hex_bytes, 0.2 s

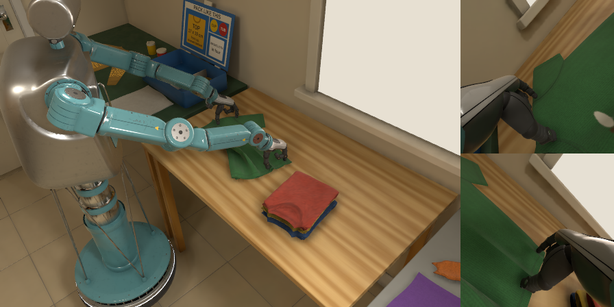R 109 973 1103, 2 100 1, 87 -2 49, 42, tips 15 9 125, 15 89 126, 6 44 72. L -80 975 1416, 1 100 1, -88 1 -47, 53, tips 15 0 124, 15 -92 125, 6 -43 74. Base. Camera 989, -4 64 77, 100 7 0

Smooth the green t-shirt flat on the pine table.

7FC7FF80580080080072F7FF7D57F48008008008008008008008008008008008007D78007F3807800800800800800800800800800
